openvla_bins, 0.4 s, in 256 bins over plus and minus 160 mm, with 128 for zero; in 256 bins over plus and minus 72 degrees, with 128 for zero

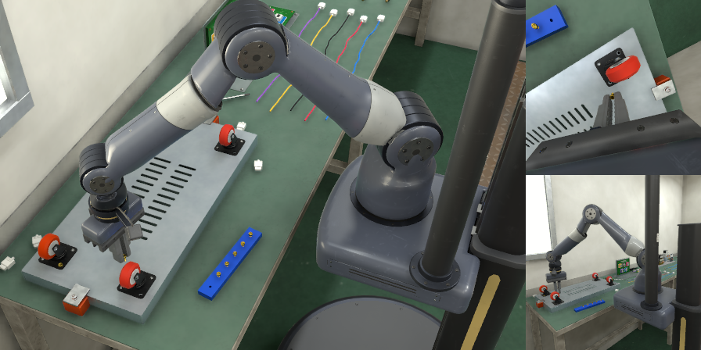R -270 149 1273, 0 71 71, -57 58 -58, 8. Base. Camera 1049, 0 -71 -70

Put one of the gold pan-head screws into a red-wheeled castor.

136 140 134 128 128 128 1 128 128 128
